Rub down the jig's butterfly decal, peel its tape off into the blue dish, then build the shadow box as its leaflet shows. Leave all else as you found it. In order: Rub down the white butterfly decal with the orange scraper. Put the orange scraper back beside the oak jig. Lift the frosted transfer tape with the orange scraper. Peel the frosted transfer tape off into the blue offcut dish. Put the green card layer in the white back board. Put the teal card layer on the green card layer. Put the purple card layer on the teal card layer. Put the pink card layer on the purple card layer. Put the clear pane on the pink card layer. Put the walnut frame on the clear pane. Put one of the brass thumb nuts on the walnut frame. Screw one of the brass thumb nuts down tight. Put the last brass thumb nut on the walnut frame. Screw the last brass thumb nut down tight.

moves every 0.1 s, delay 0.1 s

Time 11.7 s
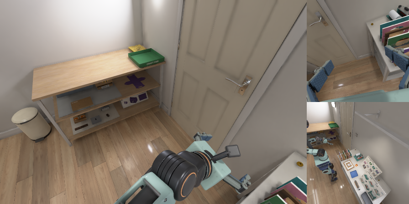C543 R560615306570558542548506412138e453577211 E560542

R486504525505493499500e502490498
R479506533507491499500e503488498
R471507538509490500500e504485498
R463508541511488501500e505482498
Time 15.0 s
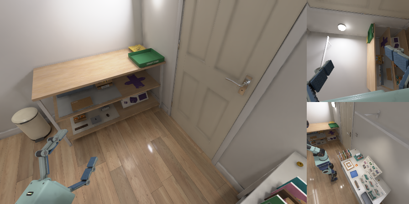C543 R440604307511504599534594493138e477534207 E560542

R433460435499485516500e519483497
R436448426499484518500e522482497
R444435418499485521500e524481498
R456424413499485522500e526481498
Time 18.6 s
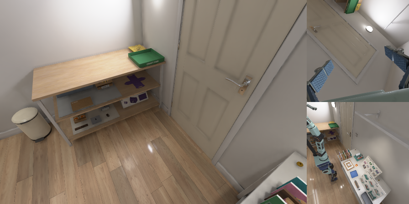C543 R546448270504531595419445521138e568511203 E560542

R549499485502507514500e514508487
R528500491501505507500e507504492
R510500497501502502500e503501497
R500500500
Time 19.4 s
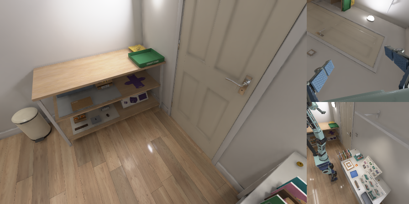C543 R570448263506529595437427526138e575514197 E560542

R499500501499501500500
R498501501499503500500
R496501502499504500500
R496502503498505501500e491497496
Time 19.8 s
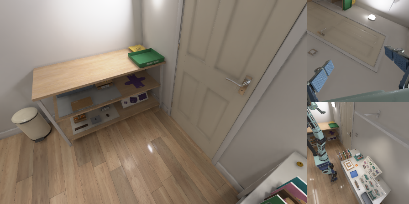C543 R569448264508530595437428529138e574514197 E560542

R496503504498505501500e488496495
R495503505498506501500e487497496
R495504507497508501500e485496498
R496505509497510501500e484495499
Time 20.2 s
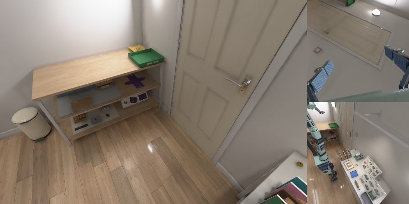C543 R567449266516534593441428536138e569512196 E560542

R497507511497511502500e482495500
R498508512496511503500e480495501
R501509514496512503500e479494503
R504511517496514503500e479495505
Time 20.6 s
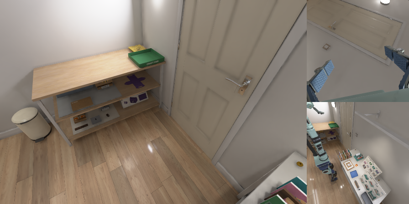C543 R566452271530539587451428550138e561510196 E560542

R507514519496515503500e479495507
R511516520495515504500e480495510
R516517520496516505500e480495513
R521519520496518506500e482496515
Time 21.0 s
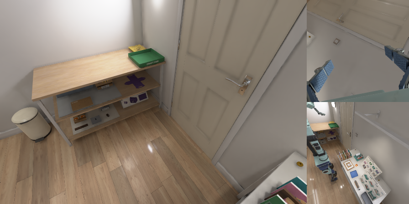C543 R570459279547547575469430564138e552508199 E560542

R526521519496519507500e484496517
R531523518497519507500e486497519
R537525515497519507500e489498521
R543527513497521508500e493499523
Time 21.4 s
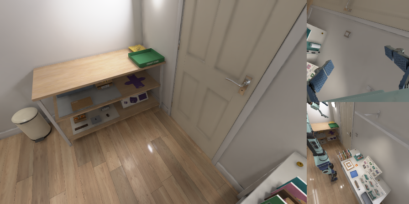C543 R582468287560557556496432573138e545506206 E560542

R547529509498522508500e497499523
R549530504499522508500e500500522
R552531497500522508500e503500522
R556532492500523509500
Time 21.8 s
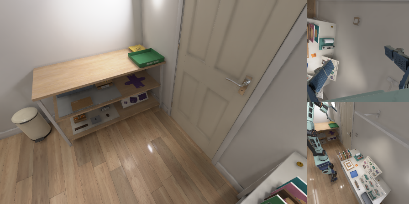C543 R603481290567567533530436571138e543506217 E560542

R557533487500522509500
R556533481501523508500
R555533474502523507500
R553532470503522507500
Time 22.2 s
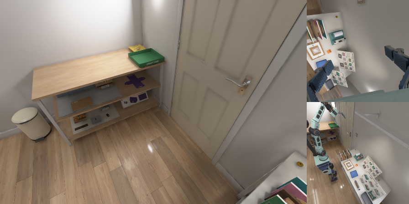C543 R628496284565576510560441554138e548507227 E560542

R552532465503522507500
R549532462503522506500
R544531460503521506500e523505504
R538528458503520505500
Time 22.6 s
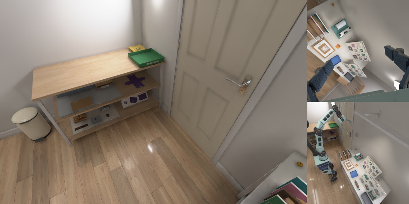C543 R650510269556582493581447527138e556509232 E560542

R536528455503520505500
R531526458503518504500
R526524459503516503500
R522522460503515503500
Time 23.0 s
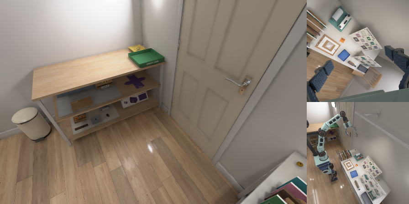C543 R665523250546587482588453500138e566512233 E560542

R519519462503514503500
R515517467502512502500
R512515470502510501500
R509512475502509501500
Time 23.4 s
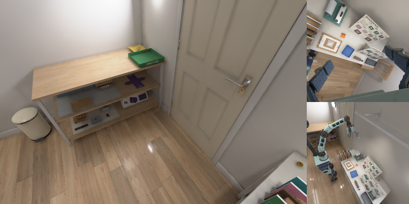C543 R673531234538590477588458480138e573514232 E560542

R507510480501507501500
R505507485500505501500
R502504491500503500500
R501502496
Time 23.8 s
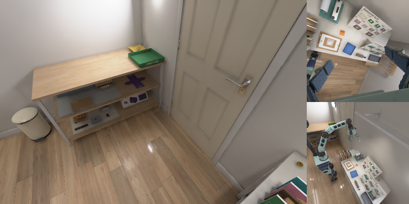C543 R676535226534591475587459470138e577515231 E560542

hold
R500500501500500500500
hold
hold
hold
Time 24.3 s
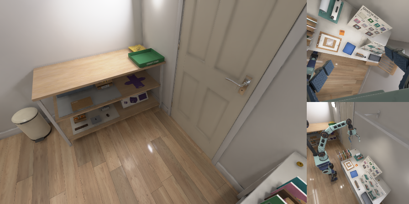C543 R676535226534591475586459470138e576515230 E560542

E498500
E485501
E460502
E429503
E399504
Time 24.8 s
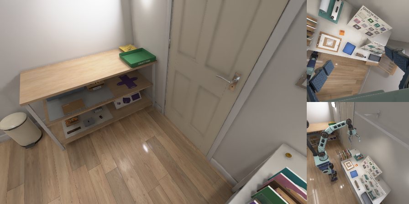C544 R675535243536591479589459478138e576515238 E555543

E373505
E354505
E343506
E342506
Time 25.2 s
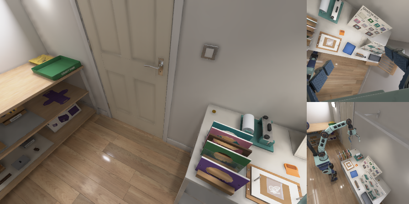C545 R642535333542591501587459528138e561514277 E523544

E348506
E363505
E386504
E414503
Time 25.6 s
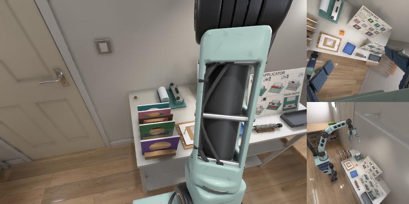C546 R551534398533591526552459575138e520514304 E485545

E447502
hold
hold
hold
